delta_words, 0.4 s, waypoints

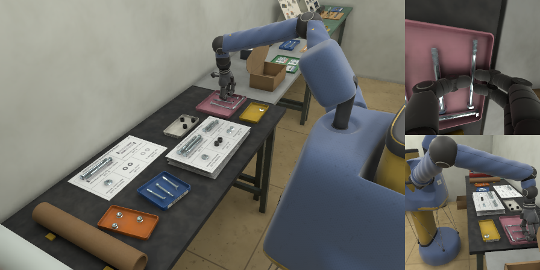R 126 870 1720, 12 96 24, 46 -27 84, 3, tips 0 -13 158, 15 12 160, -15 12 159. Base. Camera 881, -1 55 83, 100 2 0

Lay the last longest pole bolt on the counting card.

R left 4 near 6 tipnear 3 tipleft 2 close 3t500504496i500495498m500496498 B500500500
